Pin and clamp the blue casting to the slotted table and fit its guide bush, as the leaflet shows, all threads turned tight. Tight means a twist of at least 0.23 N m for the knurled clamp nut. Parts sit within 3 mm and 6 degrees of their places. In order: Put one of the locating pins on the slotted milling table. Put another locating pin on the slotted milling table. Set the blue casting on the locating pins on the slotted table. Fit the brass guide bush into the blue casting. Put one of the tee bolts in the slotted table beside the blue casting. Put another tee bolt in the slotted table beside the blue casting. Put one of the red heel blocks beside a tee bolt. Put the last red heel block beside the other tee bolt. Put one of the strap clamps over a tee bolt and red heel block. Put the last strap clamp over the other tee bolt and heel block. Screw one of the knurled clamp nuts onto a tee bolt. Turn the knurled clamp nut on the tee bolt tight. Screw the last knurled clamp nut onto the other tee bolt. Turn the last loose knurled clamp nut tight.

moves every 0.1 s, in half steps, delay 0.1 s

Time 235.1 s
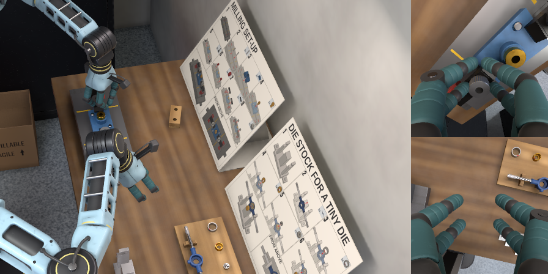C550 R495835495537590521551499414038t519473631i519527631m481527631r481473631e466792408 L460858582501600500442500419003t519509631i519491632m481480631r481520631e396786621

L476498490500650500500e492498502
L475498495500650500500e489500503
L475498499500642500500e486500504
L483498502500600500500
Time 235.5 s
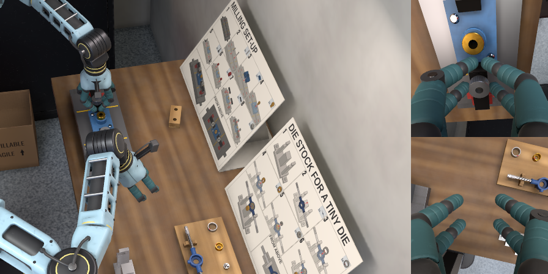C550 R495835495537590521551499414038t519473631i519527631m481527631r481473631e466792408 L456858580500600499400500493003t519509631i519491632m481480631r481520631e394786622

hold
hold
L498498499502504501500
hold
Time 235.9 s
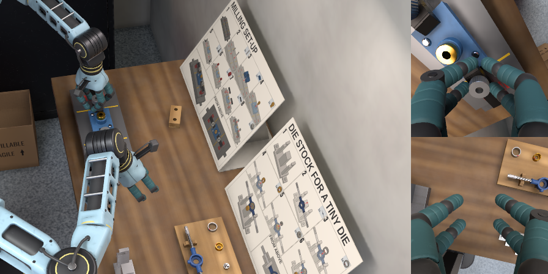C550 R495835495537590521551499414038t519473631i519527631m481527631r481473631e466792408 L454858580500600499407500536003t519509631i519491632m481480631r481520631e392786623

hold
L498498499500500500500m500493500r500507500
Lm500489500r500511500
hold
